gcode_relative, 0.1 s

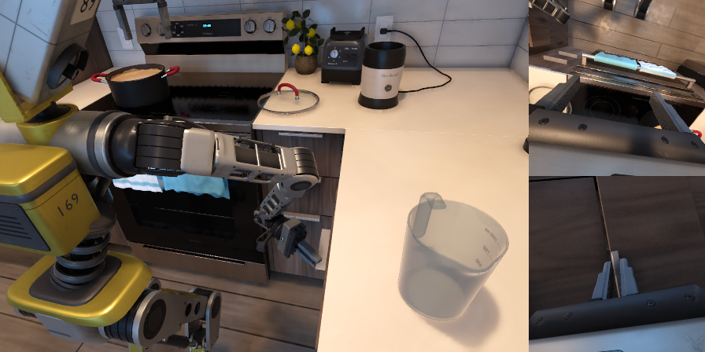R 193 -482 695, -57 -80 -18, 0 21 -98, 12. L 404 -4 1235, 0 0 -100, 0 100 0, 110. Camera -374 -545 1382, 78 26 -57, 26 -96 -8

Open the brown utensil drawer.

T1 G91 G1 X-0.2 Y20.2 Z0.5 A0.0 B0.0 C0.0 S0.0
